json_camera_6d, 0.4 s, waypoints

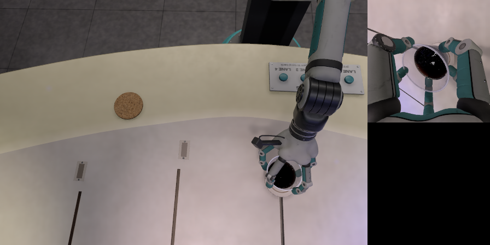R 264 135 717, -6 75 66, 76 -40 52, 81, tips 0 -54 146, 41 -13 147, 28 37 146, -26 36 147, -52 -17 146. Camera 829, -7 -33 -94
{"arm": {"position": [0.264, 0.135, 0.717], "rotation": [-0.650, -0.529, 0.546, 0.758, -0.395, 0.519], "gripper": 0.081, "thumb": [0.000, -0.054, 0.146], "index": [0.041, -0.013, 0.147], "middle": [0.028, 0.037, 0.146], "ring": [-0.026, 0.036, 0.147], "little": [-0.052, -0.017, 0.146]}}

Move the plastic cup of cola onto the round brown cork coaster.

{"arm": {"position": [0.260, 0.130, 0.713], "rotation": [-0.650, -0.529, 0.545, 0.758, -0.396, 0.519], "gripper": 0.066, "thumb": [0.000, -0.050, 0.146], "index": [0.036, -0.012, 0.145], "middle": [0.025, 0.033, 0.145], "ring": [-0.023, 0.032, 0.146], "little": [-0.048, -0.016, 0.146]}}
